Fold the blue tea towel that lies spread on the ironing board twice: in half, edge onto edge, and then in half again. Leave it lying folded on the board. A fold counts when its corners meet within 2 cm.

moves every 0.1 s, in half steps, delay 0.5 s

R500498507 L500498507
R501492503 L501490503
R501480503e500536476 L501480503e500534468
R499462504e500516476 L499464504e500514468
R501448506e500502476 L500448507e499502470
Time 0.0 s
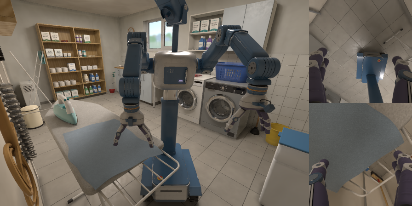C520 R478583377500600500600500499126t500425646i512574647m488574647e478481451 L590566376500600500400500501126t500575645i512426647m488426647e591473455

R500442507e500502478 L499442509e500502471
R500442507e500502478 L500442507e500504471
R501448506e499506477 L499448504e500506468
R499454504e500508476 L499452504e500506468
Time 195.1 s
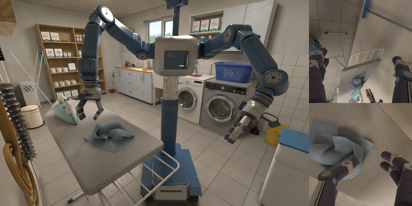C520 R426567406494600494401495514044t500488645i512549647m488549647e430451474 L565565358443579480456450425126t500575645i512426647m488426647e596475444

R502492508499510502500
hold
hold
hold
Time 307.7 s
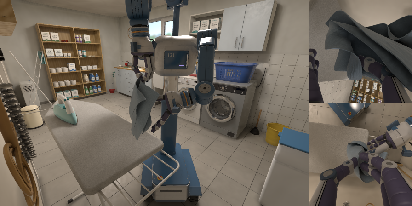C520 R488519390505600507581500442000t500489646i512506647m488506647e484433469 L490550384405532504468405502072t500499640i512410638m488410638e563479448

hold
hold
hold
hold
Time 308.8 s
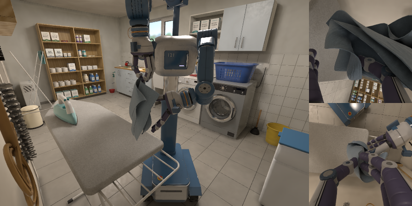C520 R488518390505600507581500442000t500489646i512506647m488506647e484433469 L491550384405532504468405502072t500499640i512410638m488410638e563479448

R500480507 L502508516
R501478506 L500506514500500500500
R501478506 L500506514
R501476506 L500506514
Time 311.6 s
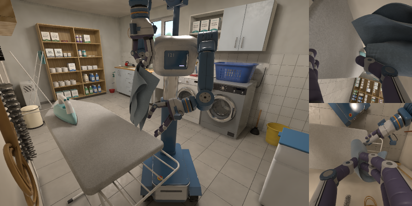C520 R489505390505600508581500442000t500489646i512506647m488506647e484431472 L493559389405532504468405502072t500499640i512410638m488410638e563481447

hold
hold
hold
hold
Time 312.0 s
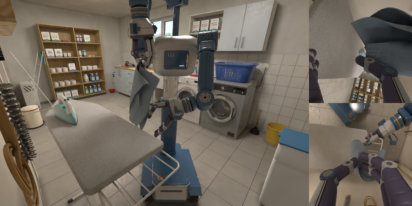C520 R489505390505600508581500442000t500489646i512506647m488506647e484431472 L493559389405532504468405502072t500499640i512410638m488410638e563481447

hold
hold
L503496509t500503501i500505503m500505503
L532494507t500539507i500537508m500537508
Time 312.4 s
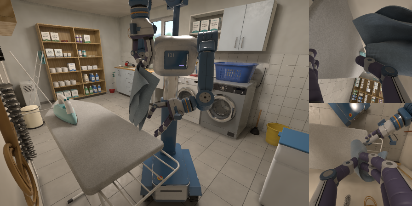C520 R489505390505600508581500442000t500489646i512506647m488506647e484431472 L493559389405532504468405502072t500499640i512410638m488410638e563481447

L564490502t500560507i500522508m500522508
L582488498t500562506i500508504m500508504
L582490497500500500500t500544499
L579490494499498497500i500493500m500493500
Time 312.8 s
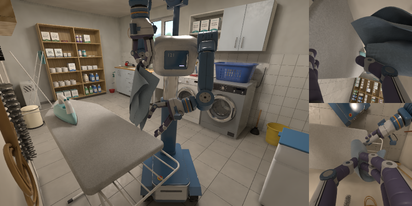C520 R489505390505600508581500442000t500489646i512506647m488506647e484431472 L493559389405532504468405502072t500499640i512410638m488410639e564481447

L577490487499496494500t500512496i500498500m500498500
L579490484500496493500
L576490484500494493500t500504499
L577490482500494493500
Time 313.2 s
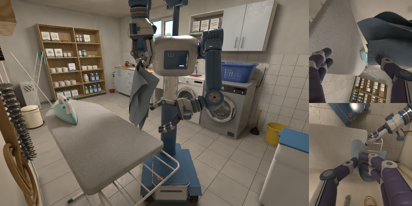C520 R489505390505600508581500442000t500489646i512506647m488506647e484431472 L506558388405532504469405502110t500558649i512430647m488430647e573478445

L580490482500494493500
L579490484500494493500
L571490485499494494500
L546492493
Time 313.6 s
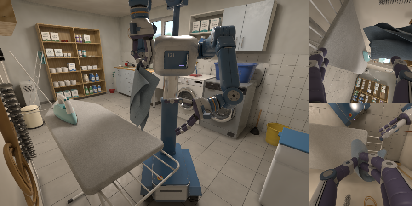C520 R489505390505600508581500442000t500489646i512506647m488506647e484431472 L522557384406535501465406501126t500574645i512426647m488426647e583475444

L516496501
hold
L497496505
hold
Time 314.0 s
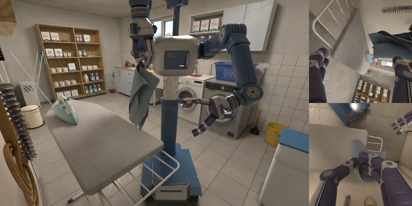C520 R489505390505600508581500442000t500489646i512506647m488506647e484431472 L539555379408540497460408499126t500576646i512426647m488426647e594474444

hold
L501496506
hold
L499496504
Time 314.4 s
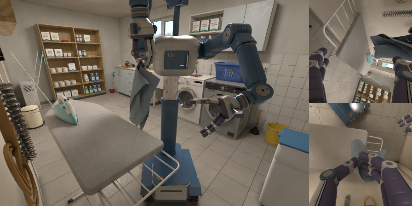C520 R489505390505600508581500442000t500489646i512506647m488506647e484431472 L543555378409540496460408499126t500576646i512426647m488426647e595474444

hold
hold
hold
hold
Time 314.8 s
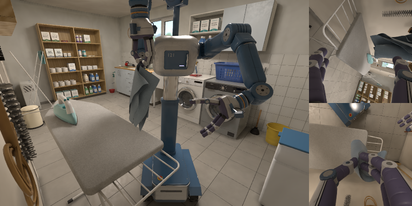C520 R489505390505600508581500442000t500489646i512506647m488506647e484431472 L543555378409540496460408499126t500576646i512426647m488426647e595474444

hold
hold
hold
hold
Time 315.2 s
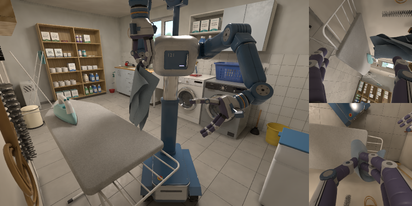C520 R489505390505600508581500442000t500489646i512506647m488506647e484431472 L543555378409540496460408499126t500576646i512426647m488426647e595474444

hold
hold
hold
hold
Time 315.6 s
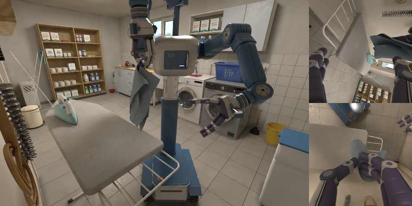C520 R489505390505600508581500442000t500489646i512506647m488506647e484431472 L543555378409540496460408499126t500576646i512426647m488426647e595474444

hold
hold
hold
hold
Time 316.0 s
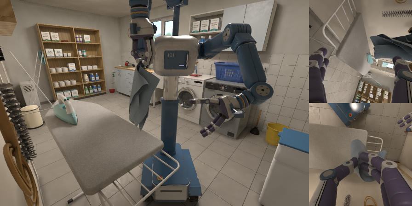C520 R489505390505600508581500442000t500489646i512506647m488506647e484431472 L543555378409540496460408499126t500576646i512426647m488426647e595474444

hold
hold
hold
hold
